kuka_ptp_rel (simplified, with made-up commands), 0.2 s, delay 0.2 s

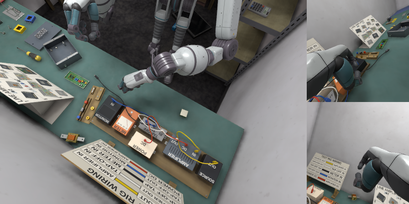R joints 44 20 -16 134 11 -77 37, 683 -98 1234, 61 30 -73, 78 -5 63, 5, tips 24 40 133, 26 77 135, 9 54 93. L joints 39 26 -31 109 43 -60 -2, 673 8 917, 15 -25 -96, -71 64 -28, 5, tips 24 -40 133, 26 -77 135, 9 -54 93. Torso joints 529. Base. Camera 932 238 1650, -31 -11 -94, -40 92 3

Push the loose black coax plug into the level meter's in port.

R: GRIP(5.1)
L: PTP_REL {A1 0.25, A2 -3.89, A3 -0.99, A4 -2.80, A5 -2.35, A6 -1.30, A7 4.01}
L: GRIP(4.6)
